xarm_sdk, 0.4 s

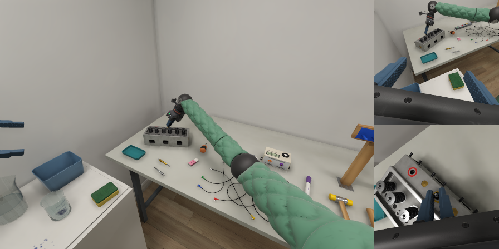R 1087 -97 88, 29 45 -84, 58 -78 -22, 11. L 687 417 328, 45 -81 -39, -88 -33 -33, 110. Camera 152 -15 636, 84 -18 -51, -21 -98 0
right.set_servo_cartesian([1087.3, -96.8, 88.0, -165.7, -29.4, 29.6])
right.set_gripper_position(84)
left.set_servo_cartesian([687.2, 417.2, 328.3, -139.4, -59.4, -105.8])
left.set_gripper_position(850)

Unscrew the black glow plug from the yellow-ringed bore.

right.set_servo_cartesian([1088.1, -96.5, 87.7, -162.9, -33.3, 45.8])
right.set_gripper_position(0)
left.set_servo_cartesian([687.5, 417.2, 328.1, -139.3, -59.4, -105.9])
